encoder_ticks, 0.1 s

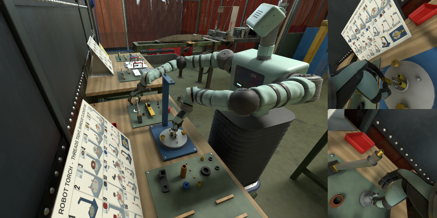R joints 67 60 -62 69 74 -58 57, 667 -361 71, -1 0 -100, 99 -15 -1, 34, tips 12 16 104, 20 62 105, 5 62 105. L joints 99 28 -94 97 93 -109 161, 512 18 95, 0 0 -100, -86 -52 0, 3, tips 16 -27 91, 16 -47 92, 6 -37 53. Torso joints 212. Base. Camera 781 569 624, -28 -79 -55, -95 32 1
2808,2731,1346,2837,2894,1388,2696,34,12,16,104,20,62,105,5,62,105,3170,2366,982,3149,3107,808,3878,3,16,-27,91,16,-47,92,6,-37,53,212,0,0,2048

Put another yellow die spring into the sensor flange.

2808,2731,1346,2837,2894,1388,2696,34,12,15,105,21,62,105,5,63,105,3169,2365,982,3148,3107,808,3879,0,17,-35,88,17,-39,88,6,-37,53,212,0,0,2048
